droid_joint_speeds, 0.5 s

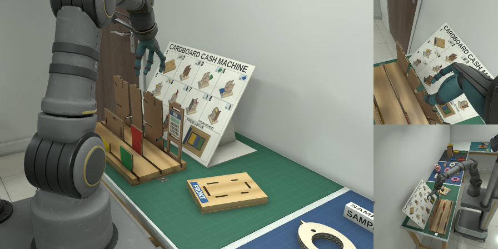R joints -38 13 9 87 -6 52 30, 388 361 211, -23 8 -97, 90 40 -18, 54, tips 12 14 105, 17 54 105, 3 106 95. Torso joints 486. Base. Camera -80 -546 473, 52 76 -38, 83 -55 3

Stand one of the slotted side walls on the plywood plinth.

[-0.66, 0.73, -0.20, -0.89, -0.71, 0.33, 1.10, 0.45, 0.001, 0.006, -0.002, 0.001, -0.001, 0.000, 0.000, -0.012, 0.007, 0.000, 0.000, 0.000, 0.000]
